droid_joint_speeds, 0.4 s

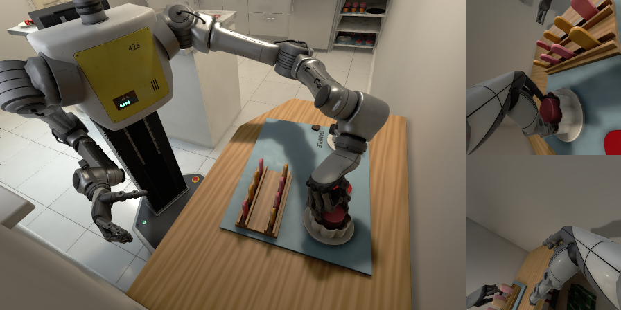R joints -49 0 -16 135 -42 2 130, 358 -225 906, 81 59 4, 59 -81 -6, 104, tips 9 -10 133, 25 112 135, 7 113 135, -11 113 131. L joints 62 42 -48 85 98 -62 -78, 741 87 916, 44 -20 -87, 38 92 -2, 35, tips 12 -12 134, 17 -80 136, 7 -47 76, -11 -44 67. Torso joints 680. Base. Camera 796 -245 1420, -52 46 -72, 73 67 -9

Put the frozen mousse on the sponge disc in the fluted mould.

[0.00, 0.00, 0.00, 0.00, 0.00, 0.00, 0.00, 0.00, 0.000, 0.000, 0.000, 0.000, 0.000, 0.000, 0.000, 0.000, 0.000, 0.000, 0.000, 0.000, 0.00, 0.00, 0.00, 0.00, 0.00, 0.00, 0.00, 0.69, 0.001, 0.004, -0.001, 0.001, -0.005, 0.001, 0.000, 0.000, 0.000, 0.000, 0.000, 0.000, 0.000, 0.000, 0.000, 0.000]
